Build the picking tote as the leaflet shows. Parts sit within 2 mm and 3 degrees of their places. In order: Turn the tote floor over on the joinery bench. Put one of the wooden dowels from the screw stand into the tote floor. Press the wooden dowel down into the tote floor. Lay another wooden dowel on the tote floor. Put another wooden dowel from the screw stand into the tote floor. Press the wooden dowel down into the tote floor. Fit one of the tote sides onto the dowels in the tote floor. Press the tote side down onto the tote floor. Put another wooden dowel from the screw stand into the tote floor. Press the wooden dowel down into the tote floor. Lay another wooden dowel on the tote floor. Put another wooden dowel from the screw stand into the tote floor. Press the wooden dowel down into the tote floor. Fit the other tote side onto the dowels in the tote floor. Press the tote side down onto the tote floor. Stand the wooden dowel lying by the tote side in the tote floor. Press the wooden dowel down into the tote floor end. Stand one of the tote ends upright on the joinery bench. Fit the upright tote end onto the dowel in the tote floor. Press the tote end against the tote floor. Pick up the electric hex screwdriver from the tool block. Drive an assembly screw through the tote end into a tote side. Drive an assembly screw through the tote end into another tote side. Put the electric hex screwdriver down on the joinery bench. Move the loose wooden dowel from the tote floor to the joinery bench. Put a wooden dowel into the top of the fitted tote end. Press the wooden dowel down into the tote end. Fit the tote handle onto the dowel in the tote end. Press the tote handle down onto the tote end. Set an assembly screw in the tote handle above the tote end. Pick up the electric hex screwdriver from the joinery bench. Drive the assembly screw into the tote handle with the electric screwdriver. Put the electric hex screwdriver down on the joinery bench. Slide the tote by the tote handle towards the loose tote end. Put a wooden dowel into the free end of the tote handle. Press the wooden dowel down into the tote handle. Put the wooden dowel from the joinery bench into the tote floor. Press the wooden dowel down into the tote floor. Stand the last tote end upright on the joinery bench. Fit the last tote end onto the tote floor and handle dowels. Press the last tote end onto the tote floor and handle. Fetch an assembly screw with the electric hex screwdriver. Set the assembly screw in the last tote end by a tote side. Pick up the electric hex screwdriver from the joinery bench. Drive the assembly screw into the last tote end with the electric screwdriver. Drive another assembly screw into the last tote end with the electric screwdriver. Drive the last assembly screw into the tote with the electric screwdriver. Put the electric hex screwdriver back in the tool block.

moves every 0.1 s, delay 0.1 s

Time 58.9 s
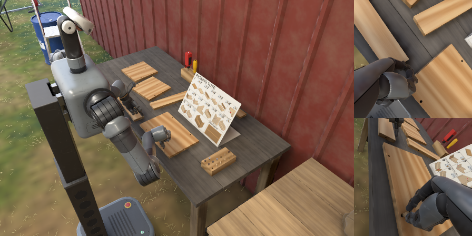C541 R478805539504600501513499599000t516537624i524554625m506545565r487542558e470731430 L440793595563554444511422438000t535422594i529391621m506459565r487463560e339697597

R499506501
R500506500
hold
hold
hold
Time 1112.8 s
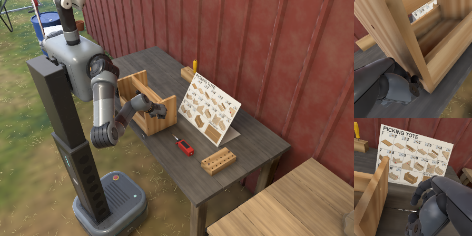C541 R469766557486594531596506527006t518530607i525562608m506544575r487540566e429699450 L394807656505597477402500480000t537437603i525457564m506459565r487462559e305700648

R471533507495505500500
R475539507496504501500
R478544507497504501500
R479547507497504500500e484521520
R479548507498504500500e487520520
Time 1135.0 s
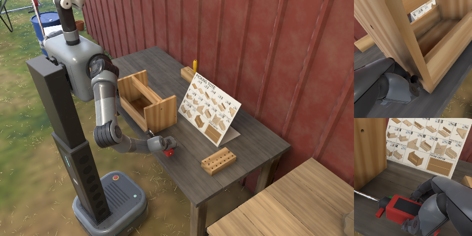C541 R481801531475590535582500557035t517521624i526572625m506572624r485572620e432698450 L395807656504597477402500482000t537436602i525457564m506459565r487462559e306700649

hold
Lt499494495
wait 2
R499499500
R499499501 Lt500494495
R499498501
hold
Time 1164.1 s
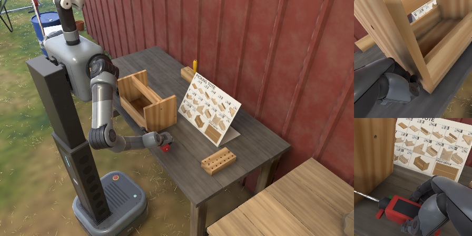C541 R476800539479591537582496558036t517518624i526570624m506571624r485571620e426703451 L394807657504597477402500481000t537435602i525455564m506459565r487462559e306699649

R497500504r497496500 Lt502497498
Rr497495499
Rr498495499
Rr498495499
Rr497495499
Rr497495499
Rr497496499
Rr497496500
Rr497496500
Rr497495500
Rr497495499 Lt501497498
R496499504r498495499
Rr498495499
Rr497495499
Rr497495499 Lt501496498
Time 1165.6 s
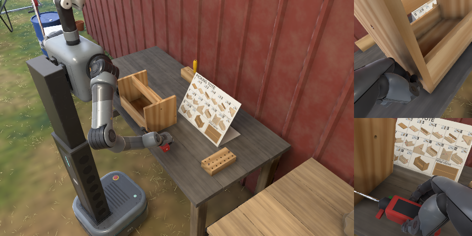C541 R476800539479591537582496557036t516518624i526570624m506571624r485572620e425703451 L394807657504597477402500481000t537435602i525455564m506459565r487462559e306699649

Ri498472490r497495499 Li500502500
Rr497496500
Rr497496500
Rr497495499 Lt501497497
Rr497495499
R496500504r497495499
Rr497495499
Rr497495500
Rr497495500
Rr497495499 Li500501500
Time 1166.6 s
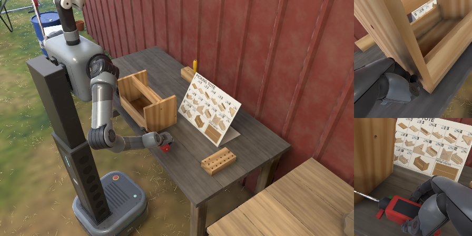C541 R476800539479591537582496557035t516518624i526570624m506571624r485572620e425703451 L395807657504597477402500481000t537436601i525456564m506459565r487462559e306700649

Rr498495499
Rr498495499
R496500505r497495499
R495500506r497495499
Rr497495499
Rr497495500
Rr497495500
Rr497495499 Lt501497498
Rr498495499
Rr498495499
Rr497495499
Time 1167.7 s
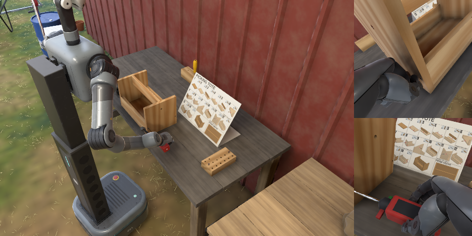C541 R476800539479591537582496557035t516518624i526569624m506571624r485572620e425703452 L395807657504597477402500481000t537435601i525456564m506459565r487462559e306700649

Rr497495499
Rr497495499 Li500501500
Rr497495499 Li500500499
Rr497495500 Li500500499
Rr497495500
Rr497495499
R497499503r498495499
R499499500r498495499
R501500497r497495499
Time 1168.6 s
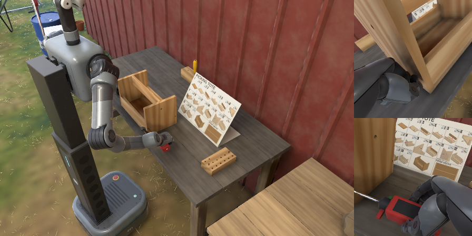C541 R476800539479591537582496557036t516518624i526569624m506571624r485572620e425703451 L395807657504597477402500481000t537435601i525455563m506459565r487462559e306700649

R503500495r497495499
R503501496499500502500r497495499 Lt501497498
R502502497500500502500r497496500
R501502497501500501500r497496500
R501502498502500500500t512556469r497496500
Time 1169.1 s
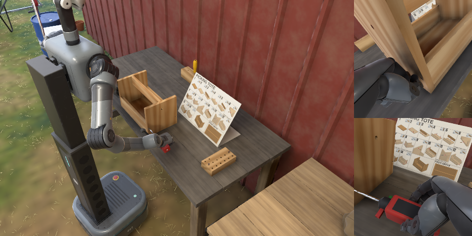C541 R477800538480590539581493558036t518518624i526570624m506571624r485571620e424703452 L395807656504597476402500482000t538435601i525455563m506459565r487462559e306700648

R501502498502500499500r498495499
R501502499503500498500r498495499 Lt499497498
R501502499503500498500r498495499e488509506
R501502499503500498500i498469489r498495499e489509507
R501501499t509554470r498494499e495504503
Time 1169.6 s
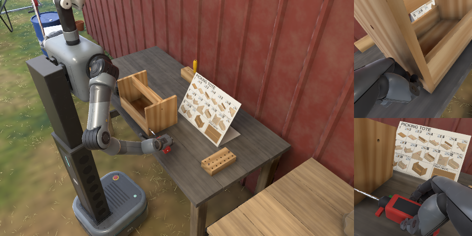C541 R477802537486588546580482558035t520520624i526572625m506572625r485571621e416709455 L395807656504597477402500482000t538435601i525455563m506459565r487462559e306700648

R503500498i497468488m500485496r498494499e501500500
R503499497r498494499e503498498 Lt499497498
R503499496r498494498e503497498 Lt499498499
R503500495499501501500r498494498e503497498 Lt499500500
R504500494t508553471r498494498e503497498 Lt500501500
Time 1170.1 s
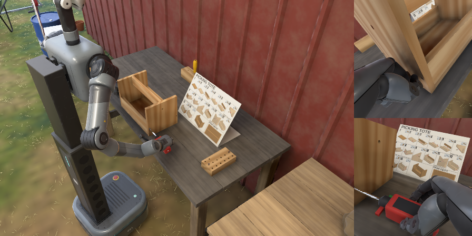C541 R477802537487587547579481558035t521520623i526572625m506572625r485571621e416709455 L395807656504597476402500482000t537435601i525455563m506459565r487462559e306700648

R504500493t507553471r498495499e503497497
R505500493r498495499e503497497 Li500501500
R503500495r498495499e502497498 Lt499499500i500501500
Ri497466487m500485495r498495499e501498499 Li500501500
Rt505552472r498495499e500499500 Li500501500
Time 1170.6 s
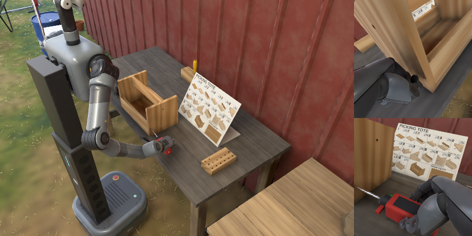C541 R479802535486587547579482558035t522521623i526573625m506572625r485570621e417708455 L395807656504597477402500482000t538437602i525456563m506459565r487462559e306700648

Rr498495499e500500500
R499499500501500499500t504552472r498495499e500500500
Rr498495499e500499499 Li500501500
Rt504552472r498495499
Rr498494499
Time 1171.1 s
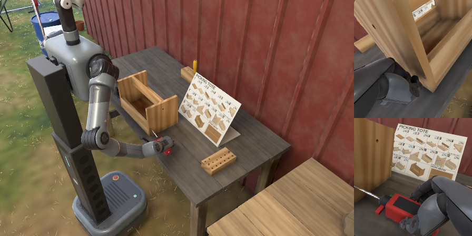C541 R479802535487587547579481558035t521521623i526573625m506572625r485570621e417708455 L395807656504597477402500482000t537437603i525457564m506459565r487462559e306700648

R501498499t504552472r498494498 L501500502
R507495491r498494498 L514499514i500501501
R515492482499500499500r498494498 L530497528
R522486483497498496500r498494499 L540496537
R526480489495497493500t505552472m500484494r498494499 L541497539
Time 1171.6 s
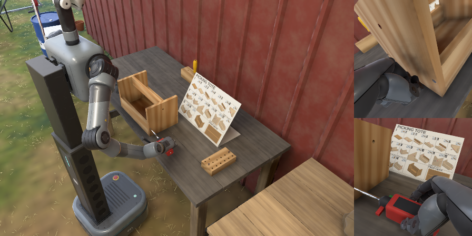C541 R482800531488588547579480558035t520521623i526573625m506572625r485571621e419706453 L401806662505597477402500482000t537437603i525457564m506459565r487462559e312700652

R527474495492496490500r498494498 L542496539
R527469499490494488500r498493498 L540496537
R528467501490494487500i497467487m500483494r498493498 L538497535
R528468500490494486500r498493498 L538498533
R529469500490494486500r498493498 L537499530500499500500
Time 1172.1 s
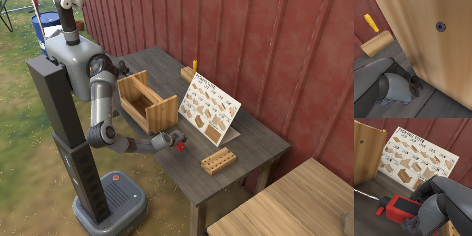C541 R497787527502595532570476568035t518521623i526573625m506573625r485572621e427697448 L423805683504597476402500482000t537437603i525457564m506459565r487462559e335706658

R529470501490494487500r498493498 L533499527
R528471501490495487500r498494499 L519500514e530501498
R527473500490495487500t505551473r498494499 L503500499
R526475500490494487500r498494499 L484500484501499500500
R526477500490494487500r498493498 L472500472
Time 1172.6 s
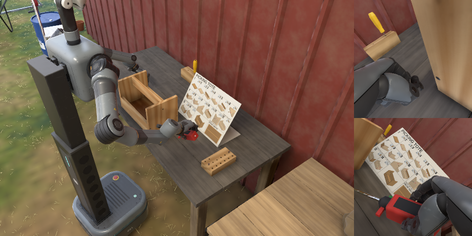C541 R515771527524596515555474579035t518521623i526573625m506573625r485573621e436687446 L437805692504597476402500481000t537437603i525457564m506459565r487462559e352709657

R527480500490495487500r498493498 L478500477500499500500
R528483500490495487500r498493498 L491500491
R530487500490494487500r498493498 L500500499
R531489500490494487500r498493498
R530491500490494486500r498493499
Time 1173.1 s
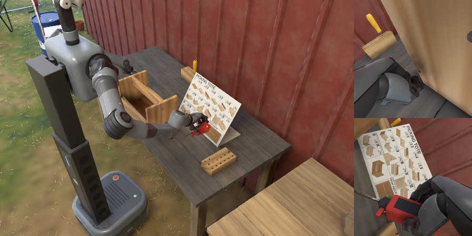C541 R532761527548588500538480590035t517521623i526573625m506573625r485573621e448683449 L429805684504597476402500480000t537437603i525457564m506459565r487462559e340707658

R528492499489494486500r498493499
R527494499489494486500r498493499
R528497499490494486500r498493498 L499500500
R530500499490495486500r498493498
R529501499489495487500r498493498
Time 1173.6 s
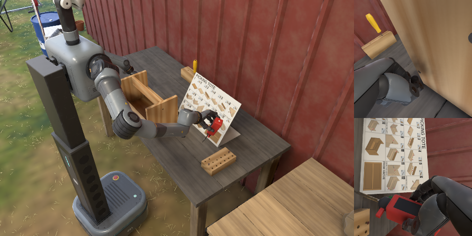C541 R550758526570571490523490597035t517521623i526573625m506573625r485573621e454690453 L429805684504597476402500480000t537437603i525457564m506459565r487462559e340707658

R528500499489494487500r498493499
R528500499490494487500r498493499
R528500499490494487500m500482493r498493499
R527500498490495487500r498493498
R517500499494497492500r498492498
